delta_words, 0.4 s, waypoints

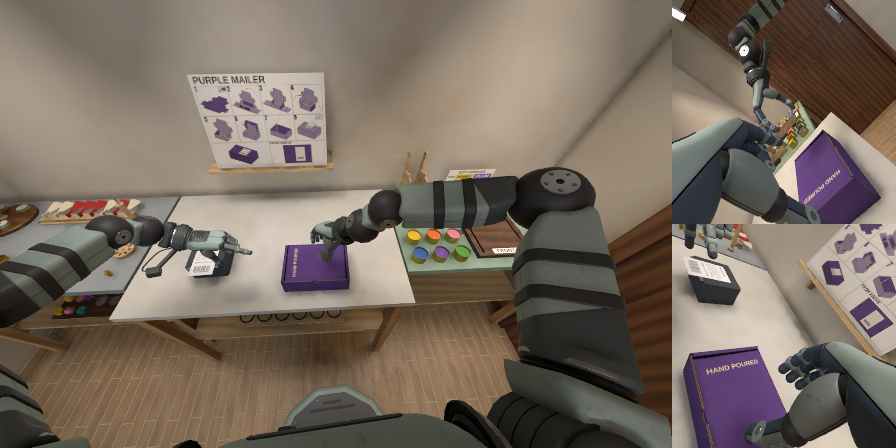R -39 512 359, -17 98 -8, -56 -3 83, 59, tips 13 3 105, 18 75 105, 3 75 105, -11 76 103. L -269 509 329, 44 90 5, -89 45 -8, 60, tips 12 11 103, 13 -87 105, 5 -37 62, -8 -34 56. Base. Camera 726, 0 75 66, 100 0 0

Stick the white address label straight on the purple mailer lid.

R right 13 down 11 away 9 tipaway 1 ccw 6 tipright 1 close 17t500509500i500489500m500489500r500491500 L left 28 down 16 near 8 tipaway 4 ccw 11 tipright 4 close 18t500485501i500510500m500501501r500500500 B500500500
